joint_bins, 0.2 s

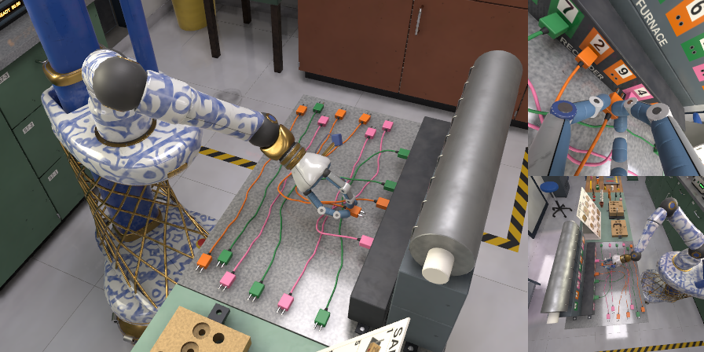R joints 21 58 57 117 29 -48 8, 631 235 878, 80 28 -52, 49 -82 31, 9, tips 0 -17 146, 2 1 140, -12 14 146. Torso joints 493. Base. Camera 1103 -331 1754, -55 40 -73, 64 77 -6

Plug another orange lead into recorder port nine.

125 138 123 115 116 141 124 0 128 128 128 128 128 128 128 128 128 128 128 128 128
